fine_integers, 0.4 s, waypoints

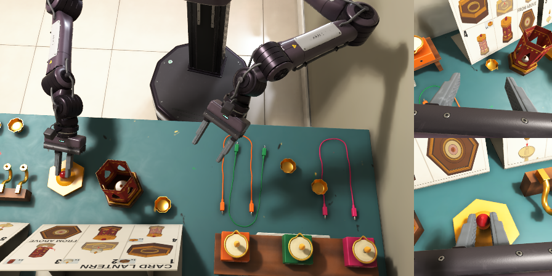R 744 -253 850, 79 3 -62, 4 -100 0, 20. L 630 171 1034, 71 -32 -63, -41 -91 0, 70. Camera 1007 241 2035, -37 -7 -92, -24 97 2
74399,-25267,84998,-28075,-616,-13648,2028,63029,17104,103396,26205,-5686,12508,6994

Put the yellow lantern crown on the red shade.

74388,-25253,85020,-28077,-608,-13649,0,60717,21415,104019,26036,-5794,12667,6994
